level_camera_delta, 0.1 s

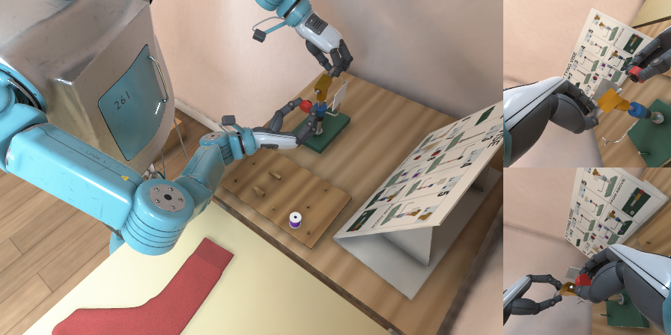R 85 560 590, 62 -31 72, 78 32 -53, 21, tips 16 28 124, 24 63 126, 6 64 125. L 157 517 674, 38 92 10, -69 21 70, 12, tips 15 -32 124, 23 -59 126, 6 -59 125. Base. Camera 1507, -5 79 60, 100 7 0

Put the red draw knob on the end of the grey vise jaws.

R507497507482510479485t502522493i498487496m500490496 L500502500500500500488t505482494i498511496m500507497
